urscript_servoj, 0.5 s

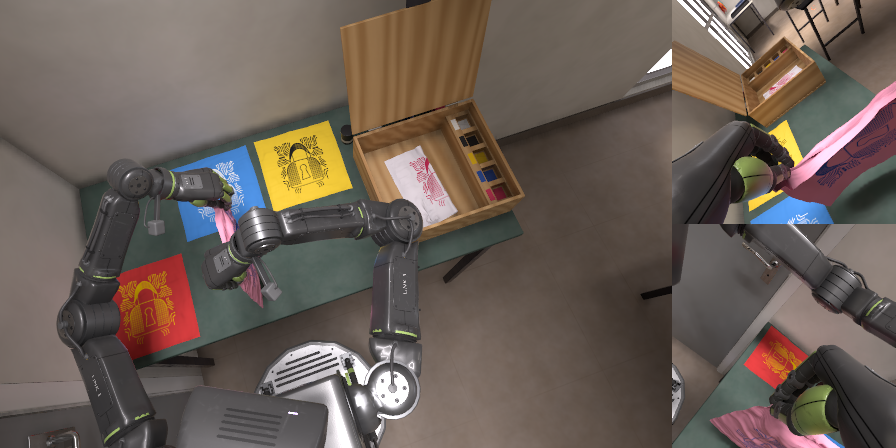R joints 86 27 -58 114 101 -83 -4, 345 9 312, 2 -1 -100, -4 100 -1, 0, tips 16 41 124, 22 49 125, 6 49 126, -12 47 122, -28 49 109. L joints 86 16 -60 66 99 -87 -40, 539 9 282, 0 0 -100, 1 100 0, 0, tips 15 -58 121, 22 -66 126, 3 -62 124, -13 -59 121, -27 -60 109. Torso joints 414. Base. Camera 100 -162 1194, 32 -8 -95, -33 -94 -3
servoj([1.5021, 0.4655, -1.0064, 1.9861, 1.7593, -1.4431, -0.0621]) # right
rq_move(255) # right
set_thumb([0.016, 0.041, 0.124]) # right
set_index([0.022, 0.049, 0.125]) # right
set_middle([0.006, 0.049, 0.126]) # right
set_ring([-0.012, 0.047, 0.122]) # right
set_little([-0.028, 0.049, 0.109]) # right
servoj([1.5033, 0.2842, -1.0460, 1.1549, 1.7298, -1.5160, -0.6989]) # left
rq_move(255) # left
set_thumb([0.015, -0.058, 0.121]) # left
set_index([0.022, -0.066, 0.126]) # left
set_middle([0.003, -0.062, 0.124]) # left
set_ring([-0.013, -0.059, 0.121]) # left
set_little([-0.027, -0.060, 0.109]) # left
set_torso([0.414])
set_base([0.000, 0.000, 0.0000])

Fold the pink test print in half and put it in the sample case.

servoj([1.5153, 0.4680, -0.9970, 1.9813, 1.7725, -1.4532, -0.0536]) # right
set_thumb([0.020, 0.075, 0.106]) # right
set_index([0.019, 0.029, 0.115]) # right
set_middle([0.006, 0.036, 0.120]) # right
servoj([1.5162, 0.2731, -1.0438, 1.1396, 1.7324, -1.5239, -0.6967]) # left
set_thumb([0.019, -0.082, 0.107]) # left
set_index([0.020, -0.045, 0.119]) # left
set_middle([0.005, -0.055, 0.122]) # left
set_little([-0.027, -0.061, 0.109]) # left
